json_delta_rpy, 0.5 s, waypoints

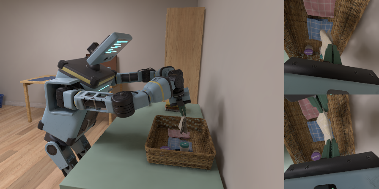R 656 -64 231, 27 25 -93, 96 1 29, 3. L 654 33 229, 29 -21 -93, 96 0 29, 3. Base. Camera 642 -1174 622, -19 95 -25, 98 20 1

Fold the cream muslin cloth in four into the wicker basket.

{"right": {"position": {"x": 63.3, "y": -0.1, "z": -34.7}, "rotation": {"roll": -0.1, "pitch": -0.5, "yaw": -0.1}, "grip": 0.01}, "left": {"position": {"x": 63.4, "y": -0.2, "z": -35.4}, "rotation": {"roll": -0.1, "pitch": -0.4, "yaw": 0.0}, "grip": 0.01}, "base": {"forward": -0.5, "left": 0.4, "turn_left": 0.0}}
